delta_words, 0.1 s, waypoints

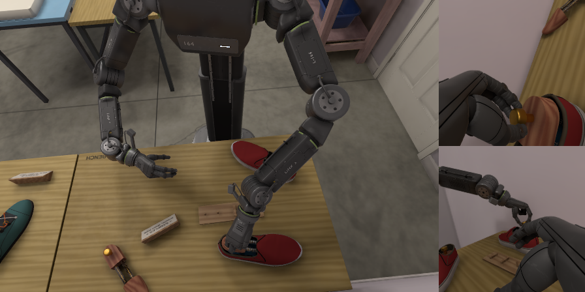R -200 766 366, 84 50 21, 42 -33 -85, 70, tips 12 -2 104, 20 81 105, 5 81 105, -8 34 55, -18 33 50. L 21 796 114, 4 98 -18, 55 13 83, 16, tips 13 -24 104, 20 -53 106, 5 -51 105, -8 -33 50, -18 -33 46. Base. Camera 918, -3 87 50, 100 4 0

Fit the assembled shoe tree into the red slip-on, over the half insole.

R left 1 up 1 tipaway 0 close 1t500500500i501501500m500500500r500499499l500500500 L right 10 down 7 near 1 tipright 3 close 14t502485495i498508498m499507497r500500499l500499498 B500500500
